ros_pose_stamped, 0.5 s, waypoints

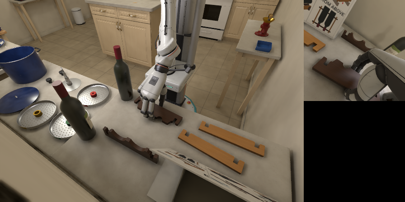R 528 193 22, 2 1 -100, 100 -9 2, 67, tips 21 20 177, 34 108 178, 9 108 178, -14 58 83, -30 58 75. Base. Camera 953 453 595, -58 -38 -72, -52 85 -3
pose: {position: {x: 0.5276, y: 0.1935, z: 0.0216}, orientation: {x: 0.738, y: 0.675, z: 0.009, w: 0.003}}
gripper: {position: 0.0670}
thumb: {thumb_x: 0.0213, thumb_y: 0.0200, thumb_z: 0.1765}
index: {index_x: 0.0339, index_y: 0.1082, index_z: 0.1777}
middle: {middle_x: 0.0093, middle_y: 0.1084, middle_z: 0.1777}
ring: {ring_x: -0.0137, ring_y: 0.0578, ring_z: 0.0832}
little: {little_x: -0.0302, little_y: 0.0577, little_z: 0.0750}
base: {forward: 0.0000, left: 0.0000, turn_left: 0.000}

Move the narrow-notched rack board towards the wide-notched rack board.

pose: {position: {x: 0.5236, y: 0.1976, z: 0.0496}, orientation: {x: 0.800, y: 0.599, z: 0.011, w: 0.007}}
gripper: {position: 0.0525}
thumb: {thumb_x: 0.0223, thumb_y: 0.0369, thumb_z: 0.1745}
index: {index_x: 0.0333, index_y: 0.1009, index_z: 0.1767}
middle: {middle_x: 0.0091, middle_y: 0.1015, middle_z: 0.1763}
ring: {ring_x: -0.0148, ring_y: 0.0594, ring_z: 0.0804}
little: {little_x: -0.0302, little_y: 0.0586, little_z: 0.0725}
